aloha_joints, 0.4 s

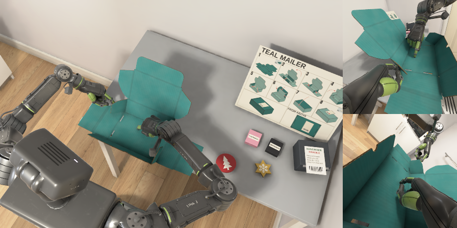R joints 66 39 -82 103 -107 48 156, 462 -47 812, 21 -2 -98, 13 99 1, 0, tips 33 78 94, 28 111 120, 6 40 64, -10 38 59, -22 38 55. L joints 34 42 -25 88 90 -81 -25, 465 206 839, -29 -29 -91, -62 78 -6, 0, tips 32 -78 95, 28 -109 122, 5 -40 64, -10 -37 59, -22 -37 55. Torso joints 374. Base. Camera -74 -373 2136, 44 20 -88, 43 -90 1
[0.596, 0.735, -0.437, 1.543, 1.564, -1.407, -0.428, 0.00, 0.032, -0.078, 0.095, 0.028, -0.109, 0.122, 0.005, -0.040, 0.064, -0.010, -0.037, 0.059, -0.022, -0.037, 0.055, 1.144, 0.680, -1.432, 1.806, -1.864, 0.834, 2.719, 0.00, 0.033, 0.078, 0.094, 0.028, 0.111, 0.120, 0.006, 0.040, 0.064, -0.010, 0.038, 0.059, -0.022, 0.038, 0.055, 0.374, 0.000, 0.000, 0.000]

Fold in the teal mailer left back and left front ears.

[0.431, 0.695, -0.440, 1.820, 1.320, -1.134, -0.059, 0.00, 0.032, -0.078, 0.094, 0.029, -0.111, 0.121, 0.005, -0.040, 0.065, -0.010, -0.037, 0.059, -0.022, -0.037, 0.055, 1.150, 0.658, -1.455, 1.793, -1.898, 0.869, 2.743, 0.00, 0.033, 0.078, 0.094, 0.030, 0.105, 0.123, 0.006, 0.040, 0.064, -0.009, 0.037, 0.060, -0.021, 0.038, 0.055, 0.374, 0.000, 0.000, 0.000]
